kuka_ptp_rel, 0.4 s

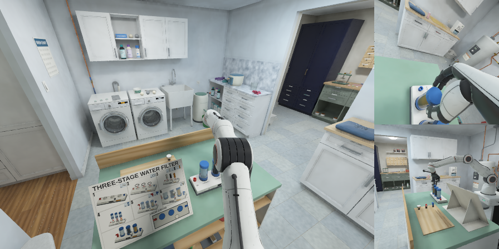R joints 12 45 61 -67 103 78, 687 -272 1022, 0 1 -100, -45 -89 -1, 62, tips 21 25 177, 34 108 178, 9 108 178, -14 57 88, -31 56 82. Torso joints 550. Base. Camera 32 137 1644, 86 -18 -48, -20 -98 0

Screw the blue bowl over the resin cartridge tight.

PTP_REL {A1 1.90, A2 -14.14, A3 22.56, A4 7.86, A5 -36.64, A6 -9.50}
GRIP(62.7)
SET_ring({ring_x 0.1, ring_y 0.3, ring_z 2.4})
SET_little({little_x 0.7, little_y -0.4, little_z 2.0})
